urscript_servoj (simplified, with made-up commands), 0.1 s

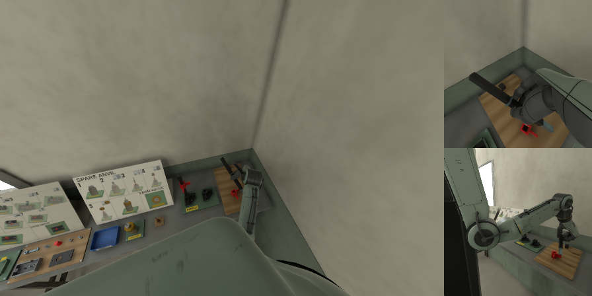R joints -54 5 111 10 -83 46, 312 469 130, -44 36 -82, 87 39 -30, 11, tips 20 42 149, 31 72 150, 9 72 150, -14 52 67. Torso joints 711. Base. Head 67 48. Camera 62 73 901, 27 61 -74, 92 -40 0
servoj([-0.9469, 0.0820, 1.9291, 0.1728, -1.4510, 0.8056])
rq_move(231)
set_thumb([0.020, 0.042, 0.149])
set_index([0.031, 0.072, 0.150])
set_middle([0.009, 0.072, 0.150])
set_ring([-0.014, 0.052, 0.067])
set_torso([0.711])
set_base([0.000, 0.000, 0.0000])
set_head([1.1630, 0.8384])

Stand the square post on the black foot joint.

servoj([-0.8926, 0.0644, 1.9332, 0.3640, -1.4288, 0.7237])
rq_move(255)
set_thumb([0.021, 0.058, 0.144])
set_index([0.030, 0.065, 0.148])
set_middle([0.008, 0.064, 0.146])
set_base([0.000, 0.000, 0.0002])
